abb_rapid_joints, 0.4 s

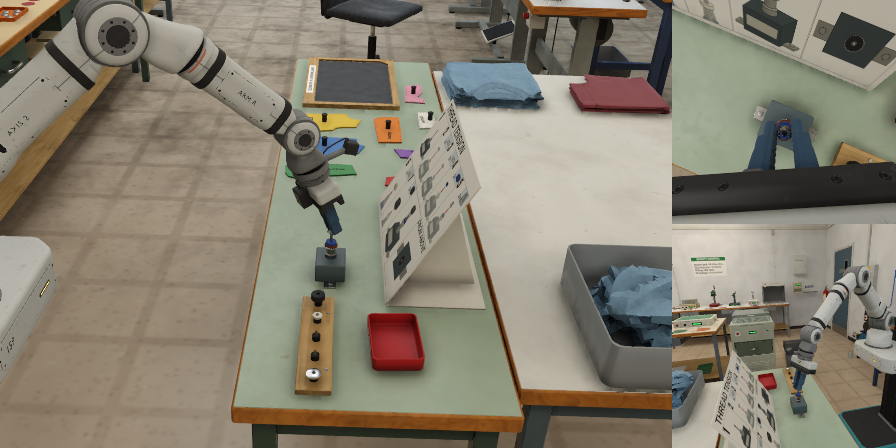R joints -27 45 87 0 28 -1, 675 312 113, 31 16 -94, 46 -89 1, 16. Torso joints 514. Base. Camera 682 -992 877, 0 86 -50, 100 2 3
MoveAbsJ [-26.9,45.0,86.8,-0.1,27.7,-0.7], vmax, fine, tool0;
g_MoveTo 15.6;
Set_torso [513.8];
Set_base [0.0,0.0,0.0];

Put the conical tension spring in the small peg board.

MoveAbsJ [-25.7,41.4,88.2,-0.3,29.7,-0.3], vmax, fine, tool0;
g_MoveTo 11.5;
